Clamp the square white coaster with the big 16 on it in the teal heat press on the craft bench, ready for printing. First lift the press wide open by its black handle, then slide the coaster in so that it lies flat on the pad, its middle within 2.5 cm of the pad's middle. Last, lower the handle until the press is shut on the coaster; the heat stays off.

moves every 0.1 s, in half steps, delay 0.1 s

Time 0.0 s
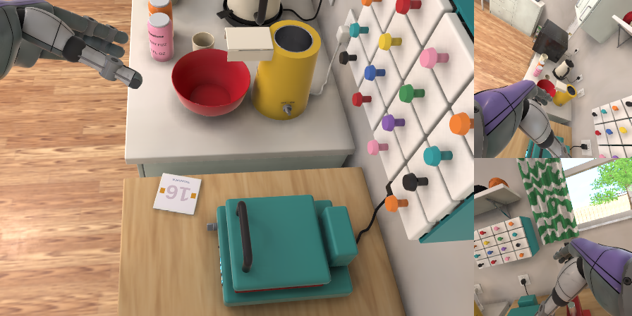C558 R500616254534553578593467482096t515488623i521606624m504606625r487607622e481627154 L476579330588547507530458414096t515512623i521394624m504394625r487393622e388578343

hold
Lm500502500
Li498500500m500519499r500511501
Li496500500m500544485r500542494
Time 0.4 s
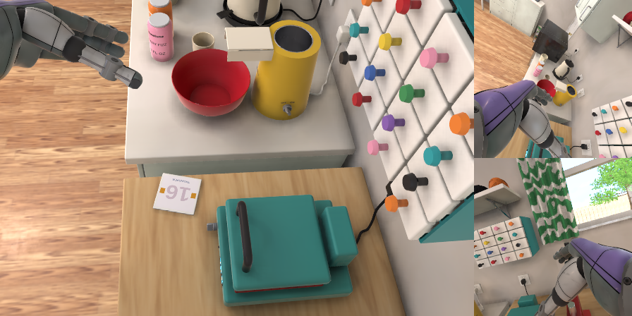C558 R500616254534553578593467482096t515488623i521606624m504606625r487607622e481627154 L476579330588547507530458414096t515512623i521394624m504395625r487393622e388578343

Li495500500m502556462r502564467
Lm502542456r503552448
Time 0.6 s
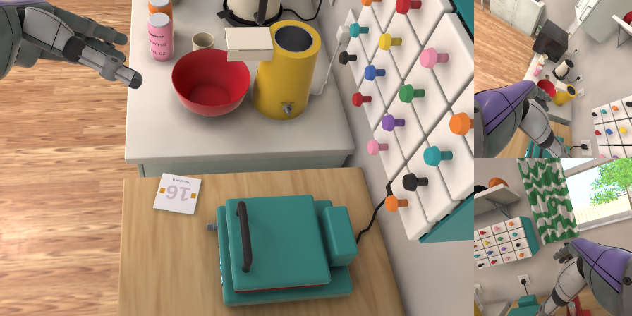C558 R500616254534553578593467482096t515488623i521606624m504606625r487607622e481627154 L476579330588547507530458414086t515512623i518395624m504426618r487421620e388578343

Li498500500m502519468r503525455
Lr501504475
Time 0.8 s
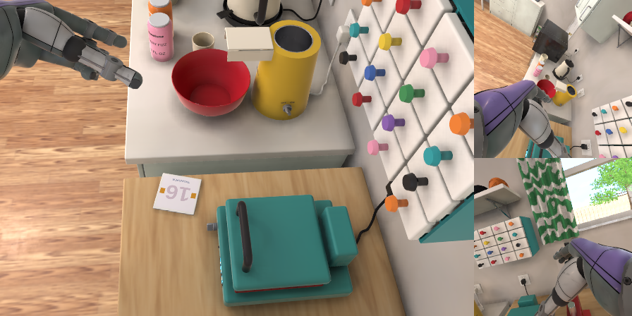C558 R500616254534553578593467482096t515488623i521606624m504606625r487607622e481627154 L476579330588547507530458414072t515512623i516396624m506455586r490460582e388578343

Lm500501493
Li499501500m500500495r500499496
